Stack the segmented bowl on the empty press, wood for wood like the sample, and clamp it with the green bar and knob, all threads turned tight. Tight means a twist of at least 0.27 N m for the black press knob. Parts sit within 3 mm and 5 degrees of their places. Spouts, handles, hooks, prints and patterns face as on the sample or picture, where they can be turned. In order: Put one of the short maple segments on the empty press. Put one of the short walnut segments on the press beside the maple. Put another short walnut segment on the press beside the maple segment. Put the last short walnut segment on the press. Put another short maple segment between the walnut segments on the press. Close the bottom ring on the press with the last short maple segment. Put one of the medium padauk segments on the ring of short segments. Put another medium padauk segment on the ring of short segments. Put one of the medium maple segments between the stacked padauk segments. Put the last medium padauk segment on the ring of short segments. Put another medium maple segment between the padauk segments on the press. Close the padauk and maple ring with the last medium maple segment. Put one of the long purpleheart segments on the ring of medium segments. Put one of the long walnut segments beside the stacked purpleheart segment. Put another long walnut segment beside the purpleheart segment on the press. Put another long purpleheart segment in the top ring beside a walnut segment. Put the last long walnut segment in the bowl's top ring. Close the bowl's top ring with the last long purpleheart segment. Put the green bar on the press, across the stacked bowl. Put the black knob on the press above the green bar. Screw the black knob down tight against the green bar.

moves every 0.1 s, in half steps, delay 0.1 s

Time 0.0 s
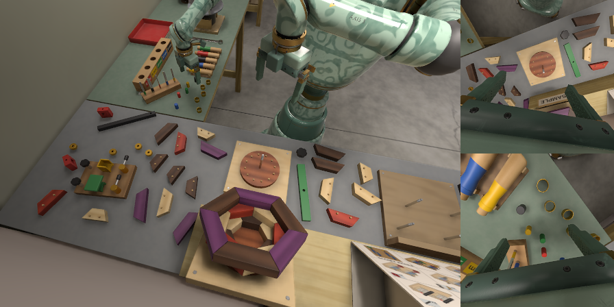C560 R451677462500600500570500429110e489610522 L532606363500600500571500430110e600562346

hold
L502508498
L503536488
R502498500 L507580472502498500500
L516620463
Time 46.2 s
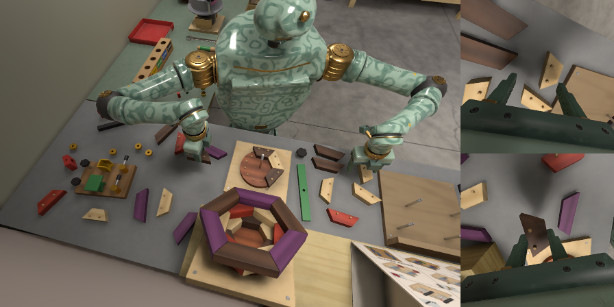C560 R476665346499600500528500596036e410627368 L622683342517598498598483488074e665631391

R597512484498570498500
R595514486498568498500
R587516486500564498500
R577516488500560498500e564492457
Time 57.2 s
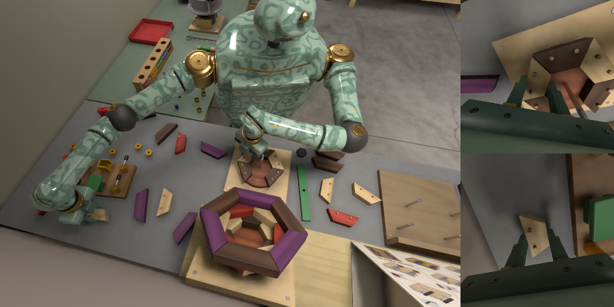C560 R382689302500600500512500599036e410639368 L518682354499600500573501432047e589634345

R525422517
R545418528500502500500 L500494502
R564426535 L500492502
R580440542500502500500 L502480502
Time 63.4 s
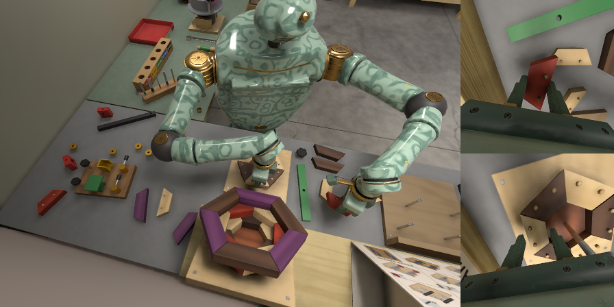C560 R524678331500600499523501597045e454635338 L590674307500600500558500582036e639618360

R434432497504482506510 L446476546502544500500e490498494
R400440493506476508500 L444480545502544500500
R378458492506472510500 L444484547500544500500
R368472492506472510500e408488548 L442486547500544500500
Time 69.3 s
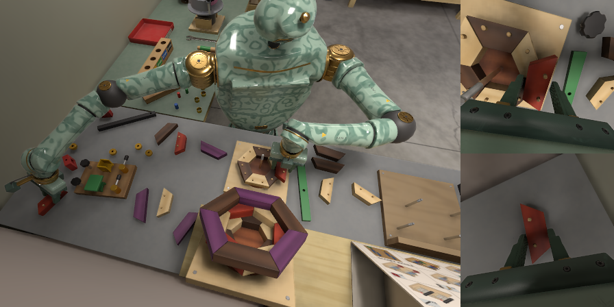C560 R335690317460588475418477552038e399633389 L547678341500600501598500478049e618625348

L502466498
L512440495500502500500
L531426489500504500506
L563446477500506500500e553478524
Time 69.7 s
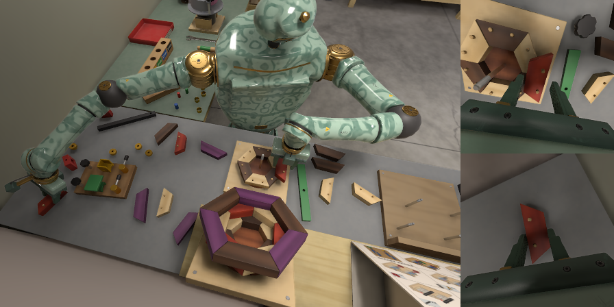C560 R335690317460588475418477552038e399633389 L548671340500600500597500478049e619619349

L592482468500508500500e573514531
L604518463500510500500
L602538463500508500500
L594548466500508498500
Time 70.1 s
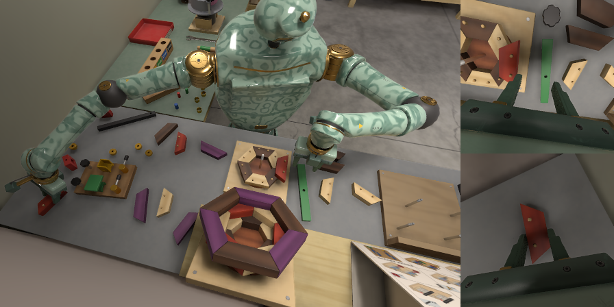C560 R335690317460588475418477552038e399633389 L566665334500600500596500472055e634619356

L583550470500508498500
L567546477
L553538480498504500500
L537530488498504500500
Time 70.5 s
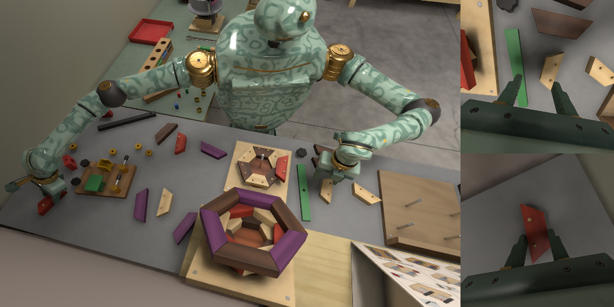C560 R335690317460588475418477552038e399633389 L584675328500600501594500467055e645629364

L522522493
L510512496
L502506498
L500502500
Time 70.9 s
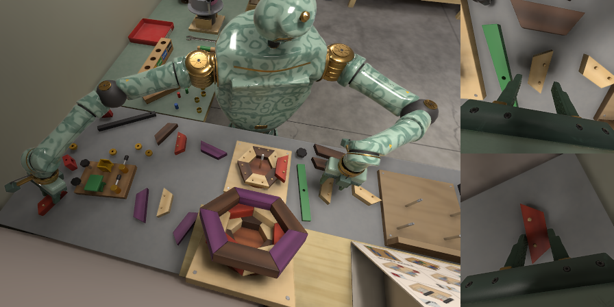C560 R335690317460588475418477552038e399633389 L590681326500600500594500465055e648633367

hold
hold
R500486500
R500466500
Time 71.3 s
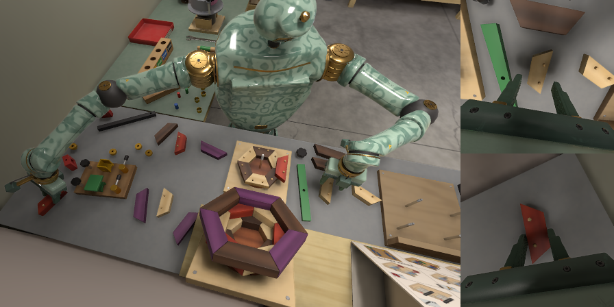C560 R335690317460588476418477552038e399633389 L590681326500600500594500466055e648633367

R502430500500502500500
R510406498500508500500
R536412492500526500500
R565434483500548502500
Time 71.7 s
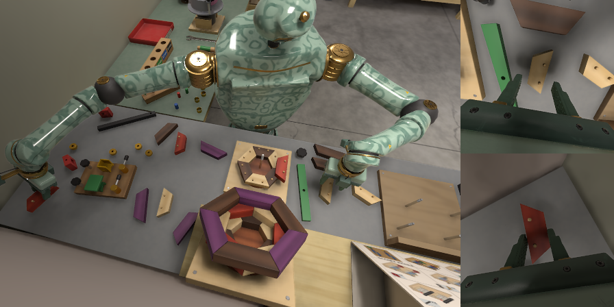C560 R337675317460589477420478556038e399630390 L590681326500600500594500466055e648633367

R583458476500560502500
R591480474500564502500
R595496476500566500500
R599506477500566500500 L500500500500502500500
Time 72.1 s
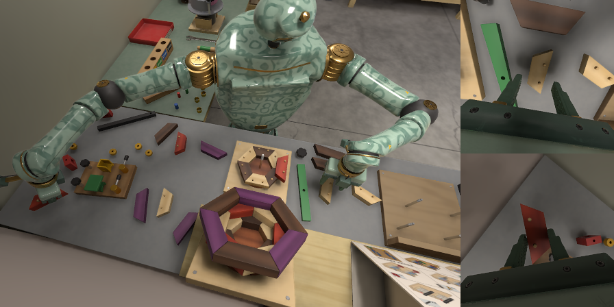C560 R355668311453588496451478584038e401629384 L590681326500600500594500466055e648633367

R599514475500566500500 Le500508500
R597520474500564500500e545496426
R591530478500560500500 L500498502
R579538484500554500500
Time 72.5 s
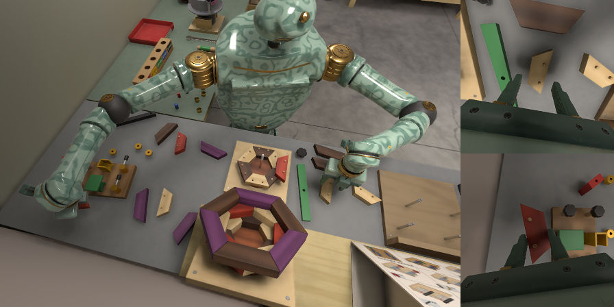C560 R376671306456588518495478597038e409629369 L590681326500600500594500465055e648634367

R561548489502544500500
R540550492500532500500
R522544497500518498500
R510532500500508498500
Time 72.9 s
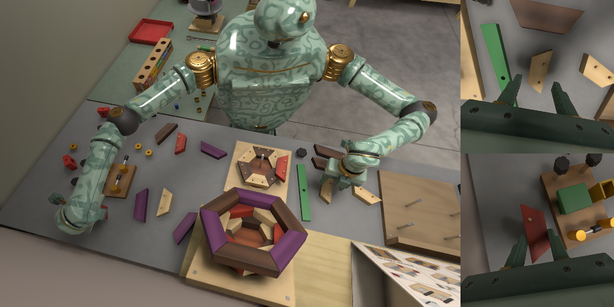C560 R387681303463588530524477594038e417632359 L590681326500600500594500465055e648634367

R502518500
R500506500
R502502500498500500500
L500500502
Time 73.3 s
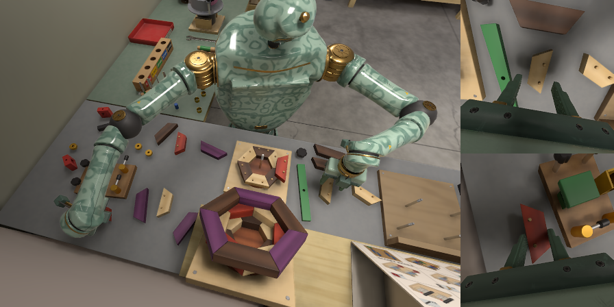C560 R388685303465588531525477594038e419634357 L590681326500600500594500465055e648634367

R500498502
hold
R500500502
R500510500
R500518500
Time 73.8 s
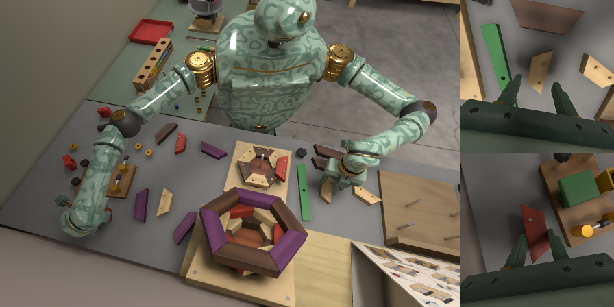C560 R388685303465588530526478594038e418634358 L590681326500600500594500465055e648634367

R500520502
R500518502
R500516502
R500512500500500500518
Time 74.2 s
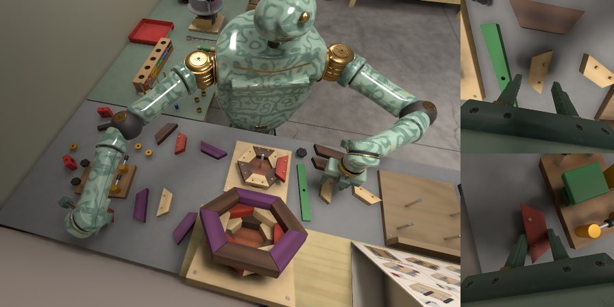C560 R388689303465588531526478594038e419636358 L590681326500600500594500465055e648634367

R500506500
hold
hold
hold
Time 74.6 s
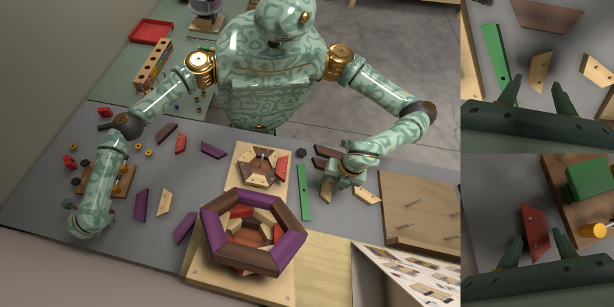C560 R388691303465588531526478594056e419637357 L590681326500600500594500465055e648634367

R500496502
R500492502
R500486502498502498500
R500480502492502494500
R496470502485502483500
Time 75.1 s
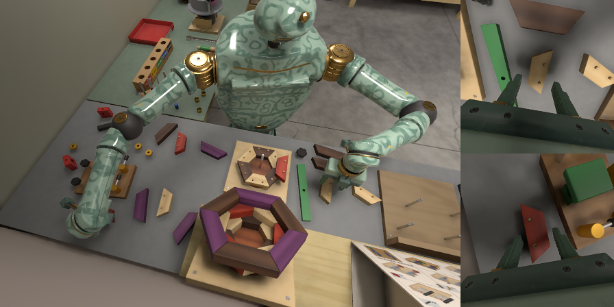C560 R388690303465589530526478594056e419636358 L590681326500600500594500465055e648634367

R494462502477504473500
R492460504473504471500
R494464504473504471500
R494472504475504473500
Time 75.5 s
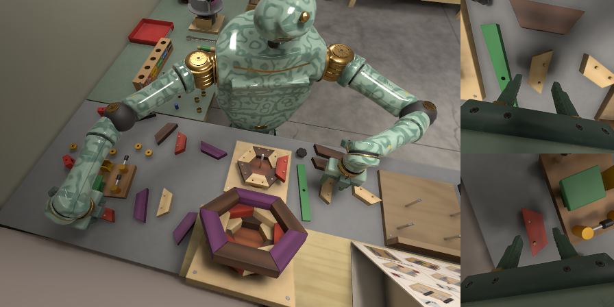C560 R387682303481597517525488596056e412632365 L590681326500600500594500465055e648634367

R496484502481502477500
R498496502487502485500
R498504500490502492500
R500506500
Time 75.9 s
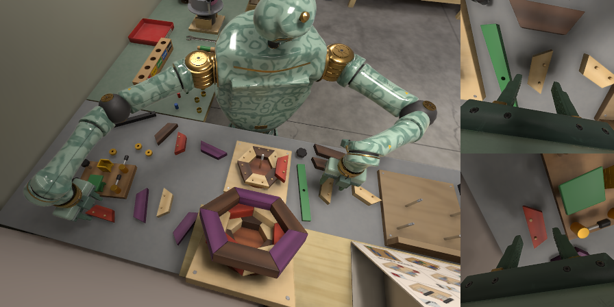C560 R386679304498600502526499596056e407631372 L590681326500600500594500465055e648634367

R500504502498500498500
R500502502500500498500
hold
hold
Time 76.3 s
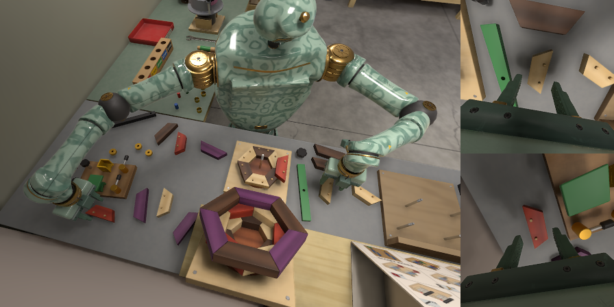C560 R385680304500600500527500596056e406632373 L590681326500600500594500465055e648634367

hold
R502510500 L502510502500498500500
R502524502 L502524504
R502534502 L502536504500498500500
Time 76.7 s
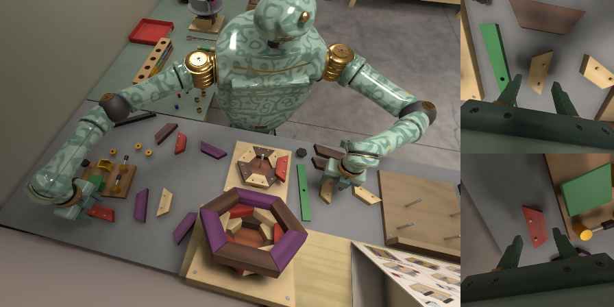C560 R386682304500600500527500596056e406632372 L590683326500600500594500465055e648635367

R500538502 L502540504
R500536500 L502538502
R500532500 L500532502
R502522500 L500522502
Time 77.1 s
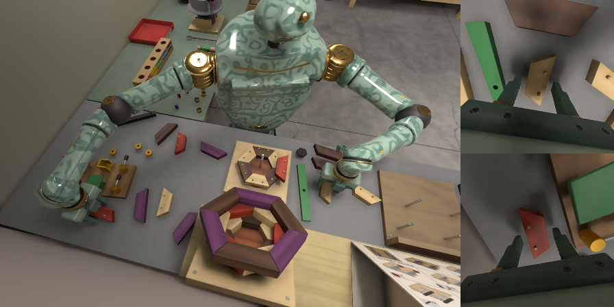C560 R386690304500600500527500596056e407635373 L590691327500600500594500466055e649640368

R500512502500502500460 L500512502500498500460
R500504502500500500460 L500504500500498500460
R500500502500500500460 L500500500500500500463
R500500500500500500490
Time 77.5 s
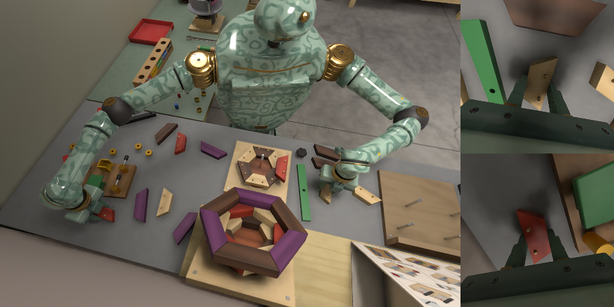C560 R386692304500600500527500596036e407636373 L590693327500600500594500467036e648641368

R500498500500500500490 L500498500
R500486500500500500490 L500490502500504500500
R502470502 L500478502500510500500
R508446502500504500500 L502460502498520500500
R520426501500510500500 L500444502500530500500
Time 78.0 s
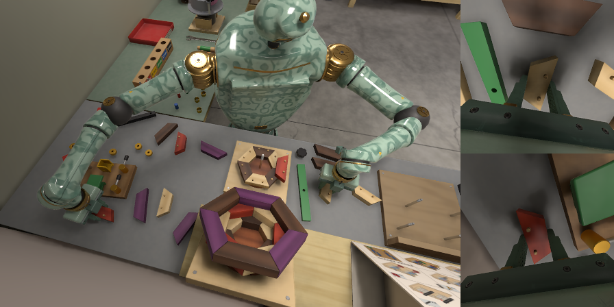C560 R386689304500600500527500596036e407635373 L590691327500600500593500463036e649640368

R540418502500516502500 L500432502500538500500
R558424505500522500500e493470512 L500428500500540500500
R568436507500524500500e494470510 L502430500500538500500
R570452507500524500500 L502438502500536500500
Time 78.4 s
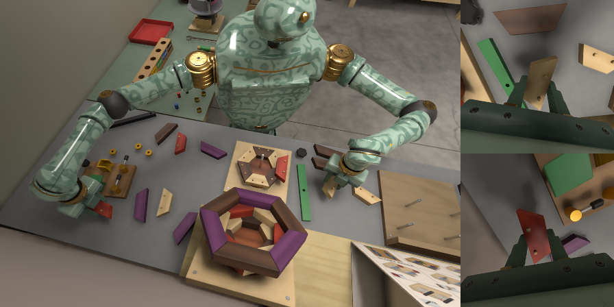C560 R394673304499600500538500593036e405630375 L590678327500600500580500441036e649633367

R566470505502522498500 L500454502500532500500
R556482505502520498500 L500466500500526498500
R540496504500516498500 L500484500500518498500
R524504501500510498500 L500498500500512500500
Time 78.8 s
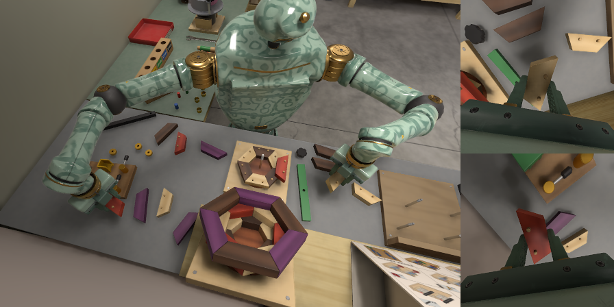C560 R407666305499600500553500585036e405626375 L590667327500600500564500423036e648628366

R512506501 L500502502500508500500
R506504500500502500500 L500502502e500512500
hold
hold
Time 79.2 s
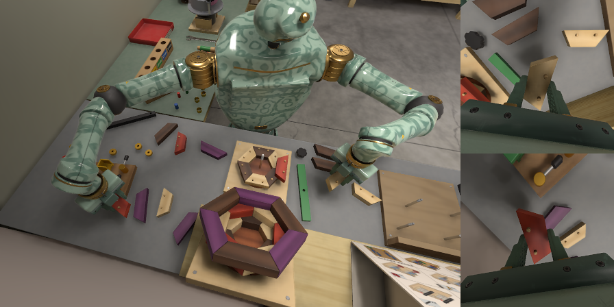C560 R411667305500600501557500582036e405626375 L590667327500600500559500419036e648629366

hold
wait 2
B496500499
B483501497
B468502494
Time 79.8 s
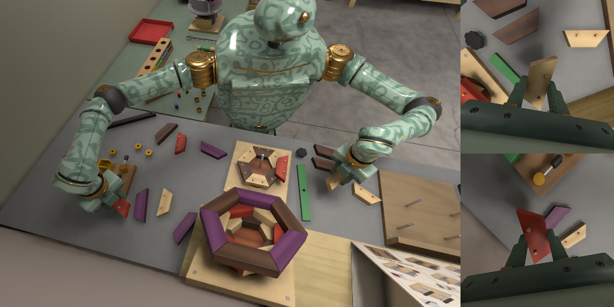C560 R411667305500600501557500582036e405626376 L590667327500600500559500419036e648629366

B457503492
B456504490
B463503493
B479501496
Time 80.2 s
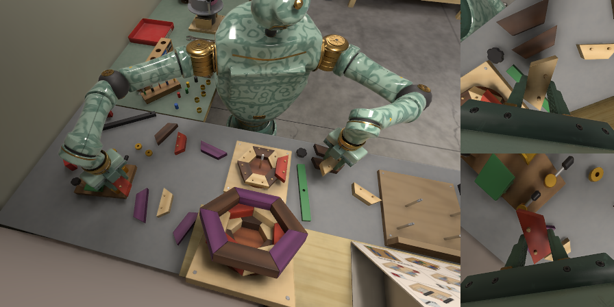C560 R407667325500600500559500581036e403626395 L587667343500600500557500418036e646629380

hold
hold
hold
R500496504
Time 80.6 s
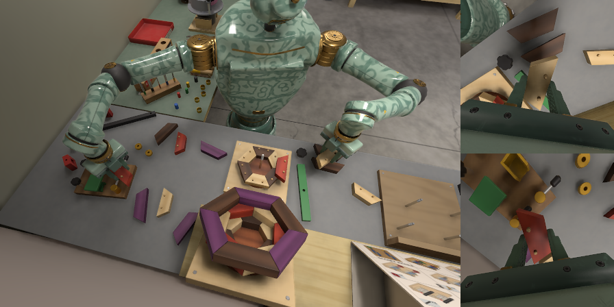C560 R406668330500600501559500581036e403626401 L586668347500600500556500417036e645629385

hold
L500500500
hold
hold
